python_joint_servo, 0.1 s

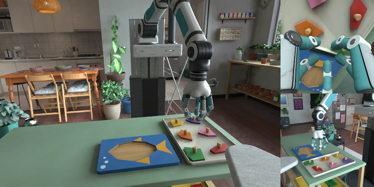R joints -14 60 78 0 42 41, 667 148 132, 0 -1 -100, 89 -46 0, 39, tips 0 -33 145, 24 -7 144, 14 20 144, -14 20 144, -24 -8 144. Torso joints 809. Base. Camera 1299 -79 416, -96 1 -28, 2 100 -3
arm.servo_j([-0.240, 1.045, 1.365, -0.005, 0.735, 0.723])
arm.gripper.move(0.039)
arm.move_thumb(0.000, -0.033, 0.145)
arm.move_index(0.024, -0.007, 0.144)
arm.move_middle(0.014, 0.020, 0.144)
arm.move_ring(-0.014, 0.020, 0.144)
arm.move_little(-0.024, -0.008, 0.144)
torso.move(0.809)
base.move(0.000, 0.000, 0.000)

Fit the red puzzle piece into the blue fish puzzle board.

arm.servo_j([-0.294, 1.162, 1.162, 0.000, 0.822, 0.976])
arm.gripper.move(0.045)
arm.move_thumb(0.000, -0.033, 0.146)
arm.move_index(0.028, -0.009, 0.146)
arm.move_middle(0.018, 0.024, 0.146)
arm.move_ring(-0.018, 0.024, 0.146)
arm.move_little(-0.028, -0.009, 0.146)
